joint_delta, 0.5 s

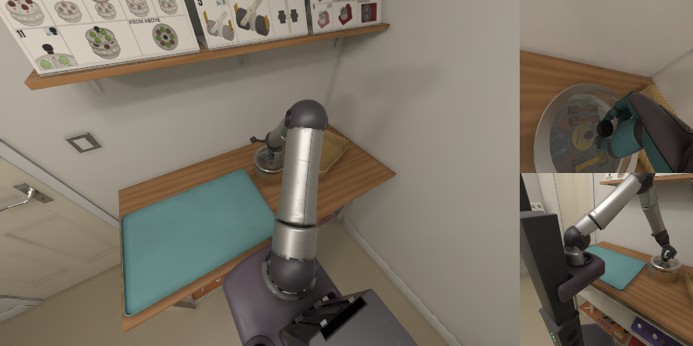R joints 36 50 13 87 108 -17 -105, 610 -290 1001, 0 0 -100, 77 -64 0, 12, tips 16 28 124, 16 65 125, 6 45 62, -10 42 56, -22 41 51. Torso joints 824. Base. Camera 11 115 1705, 56 -31 -77, -48 -88 0

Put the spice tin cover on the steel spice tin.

R459527442498448539584488t501516496i502485495m500500500r500500500l500500500
